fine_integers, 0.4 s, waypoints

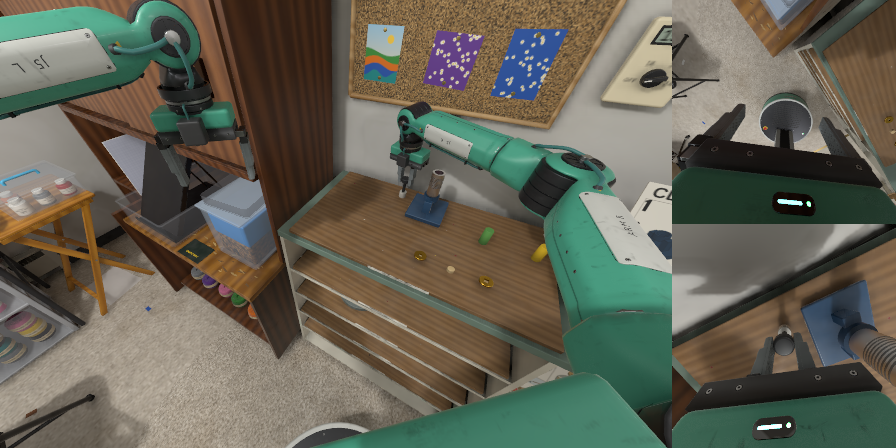R 768 -388 940, 6 -11 -99, -84 -55 1, 28. L 570 121 1139, 0 0 -100, 0 -100 0, 110. Base. Camera 138 -18 1377, 72 -15 -68, -20 -98 0
76836,-38822,94045,26987,-14570,1638,2846,56976,12094,113876,-31404,-11,32,11000,0,0,0

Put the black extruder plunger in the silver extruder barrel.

74629,-39858,107126,26985,-14570,1644,2407,56996,12086,113865,-31411,-10,33,11000,-5,-3,-4
